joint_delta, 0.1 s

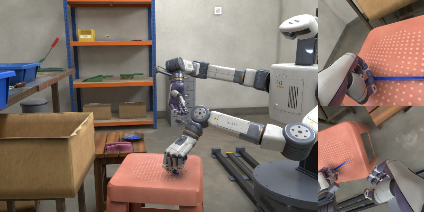R joints 101 47 -91 90 115 -73 126, 587 -123 631, 0 91 -42, 16 -42 -89, 18, tips 15 30 124, 21 63 125, 4 63 126, -12 65 122, -28 66 109. L joints 66 15 -61 71 26 -82 61, 718 90 454, 5 1 -100, -96 -26 -5, 0, tips 18 -39 106, 19 -54 107, 7 -45 63, -10 -43 56, -22 -42 51. Torso joints 215. Camera 1120 978 898, -36 -91 -20, -93 37 -1

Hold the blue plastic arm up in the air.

Rt500499500i500500500r500500500l500500500 L509500505505505488496501t501496498i501504498m500500500r500499500l501501501
